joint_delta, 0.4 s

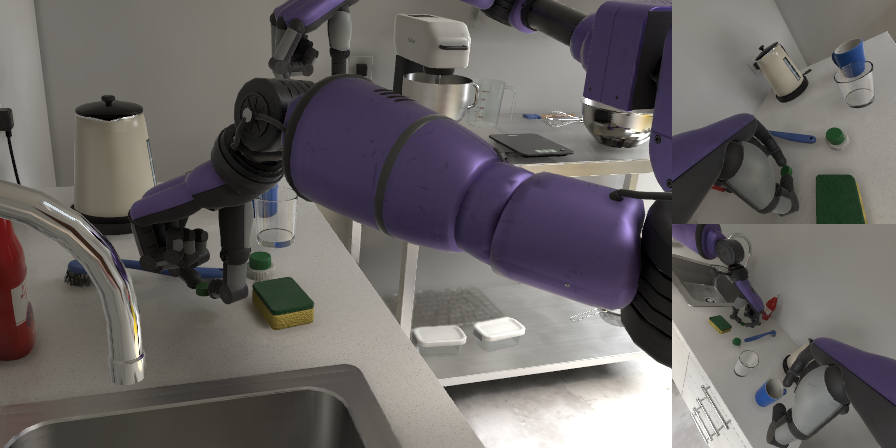R joints 3 99 20 114 101 -64 8, 649 -593 235, 3 1 -100, 94 34 3, 23, tips 29 47 196, 29 117 198, 11 76 129, -17 70 116, -37 68 104. L joints 88 0 -78 61 70 -58 13, 900 -202 29, 2 -3 -100, -65 76 -4, 8, tips 29 -58 195, 30 -107 198, 11 -77 113, -17 -73 101, -38 -72 91. Torso joints 403. Camera 964 671 491, -27 -89 -38, -96 27 4

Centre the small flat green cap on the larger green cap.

R499501500500499502501501t500501500i500499500m500500500r500500500l500500500 L581479405554514506676496t501497499i501502499m500500500r499498498l501500500
